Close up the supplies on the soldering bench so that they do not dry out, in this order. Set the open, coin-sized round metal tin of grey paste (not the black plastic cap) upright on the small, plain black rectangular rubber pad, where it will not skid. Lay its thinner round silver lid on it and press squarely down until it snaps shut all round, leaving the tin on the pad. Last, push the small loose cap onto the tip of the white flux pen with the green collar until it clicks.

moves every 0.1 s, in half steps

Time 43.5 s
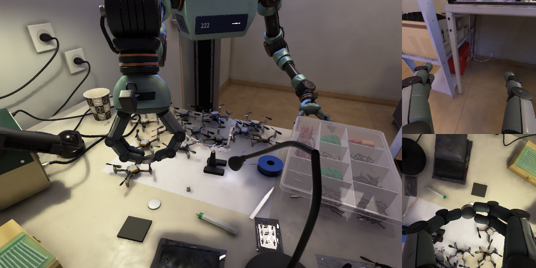C533 R475569330501596473400500495018t500479630i512514630m488516630e462541419 L617630458488533406401503514126t500575645i512426647m488426647e598573577

R499540502e500540500 L499540502e501542498
R499540502e500542500 L499540502e500544500
R499540502e501542498 L499540502e500544500
R499540502e501542498 L499542502e500544500
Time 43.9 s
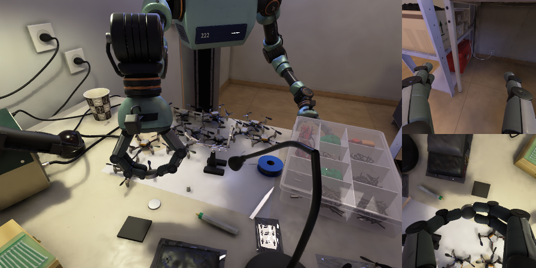C533 R475578330501596473400500495018t500479630i512514630m488516630e462550419 L617639458488533406401503514126t500575645i512426647m488426647e598582577

R499542502e500542500 L499544502e499544497
R499538502e500540500 L499540502e501542498
R499536502e501538498 L499536502e502540501
R499530502e501536498 L499530502e505538504
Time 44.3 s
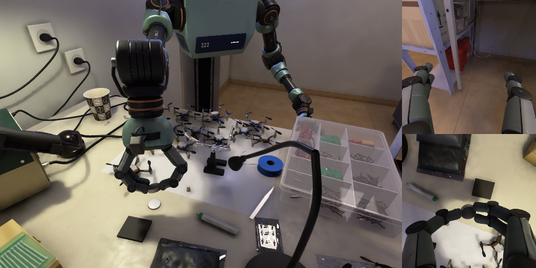C533 R475587330501596473400500495018t500479630i512514630m488516630e462559419 L617648458488533406401503514126t500575645i512426647m488426647e598591577

R499522502e501530498 L500522500e507530504
R499512502 L500512500e504518501
hold
hold
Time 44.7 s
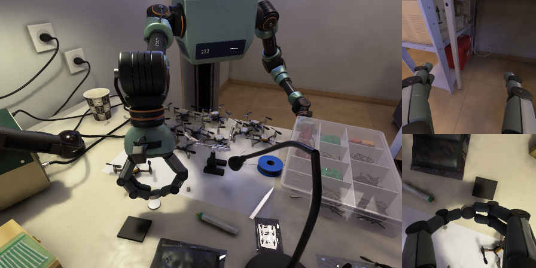C533 R475590330501596473400500495018t500479630i512514630m488516630e462563419 L617651458488533406401503514126t500575645i512426647m488426647e599595578

L499500502
hold
hold
R485506489
